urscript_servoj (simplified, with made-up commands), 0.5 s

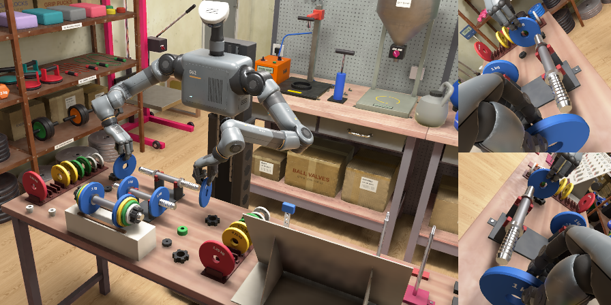R joints 16 56 -20 122 84 -76 -37, 470 -173 145, -1 -1 -100, 16 99 -1, 6, tips 16 35 123, 24 58 125, 6 58 125, -13 42 57. L joints 7 52 -8 124 82 -82 -41, 458 216 143, 0 0 -100, -20 98 0, 6, tips 16 -35 123, 24 -58 124, 6 -57 125, -14 -42 57. Torso joints 674. Base. Camera 1702 997 972, -79 -44 -43, -50 86 5
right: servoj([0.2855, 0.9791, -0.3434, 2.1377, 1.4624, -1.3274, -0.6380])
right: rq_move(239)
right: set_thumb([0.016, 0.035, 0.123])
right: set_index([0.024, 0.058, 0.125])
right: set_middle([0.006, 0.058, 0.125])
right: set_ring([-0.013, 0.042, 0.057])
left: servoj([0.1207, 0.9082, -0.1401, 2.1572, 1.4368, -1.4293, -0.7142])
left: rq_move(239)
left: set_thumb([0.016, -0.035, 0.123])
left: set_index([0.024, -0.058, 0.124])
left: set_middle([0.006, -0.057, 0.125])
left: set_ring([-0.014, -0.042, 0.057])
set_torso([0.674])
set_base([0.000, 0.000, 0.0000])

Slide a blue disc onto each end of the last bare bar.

right: servoj([0.2756, 0.9858, -0.3566, 2.2094, 1.5260, -1.3758, -0.7348])
right: rq_move(255)
right: set_thumb([0.022, 0.071, 0.104])
right: set_index([0.022, 0.038, 0.116])
right: set_middle([0.006, 0.040, 0.115])
right: set_ring([-0.013, 0.041, 0.057])
left: servoj([0.1014, 0.9188, -0.1551, 2.2294, 1.5063, -1.4823, -0.8081])
left: rq_move(255)
left: set_thumb([0.022, -0.072, 0.103])
left: set_index([0.022, -0.038, 0.116])
left: set_middle([0.006, -0.038, 0.114])
left: set_ring([-0.013, -0.042, 0.057])
set_base([0.000, 0.000, 0.0003])
